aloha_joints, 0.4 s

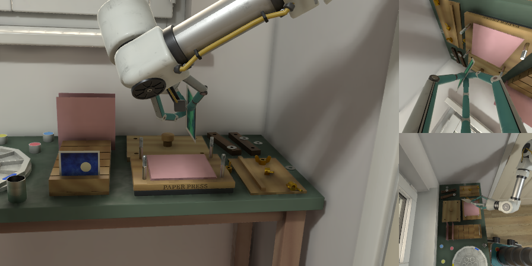R joints 40 73 -112 131 -32 -80 20, 415 -335 159, 79 -25 -57, 17 97 -19, 0, tips 0 -6 200, 5 4 200, -5 5 200. Torso joints 484. Base. Camera -451 -381 380, 95 2 -30, 4 -100 5
[0.702, 1.275, -1.954, 2.290, -0.566, -1.403, 0.353, 0.00, 0.000, -0.006, 0.200, 0.005, 0.004, 0.200, -0.005, 0.005, 0.200, 0.484, 0.000, 0.000, 0.000]

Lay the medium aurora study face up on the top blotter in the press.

[0.661, 1.279, -2.102, 2.054, -1.028, -1.336, -0.032, 0.00, 0.000, 0.001, 0.198, 0.000, 0.000, 0.197, 0.000, 0.000, 0.197, 0.483, 0.000, 0.000, 0.000]
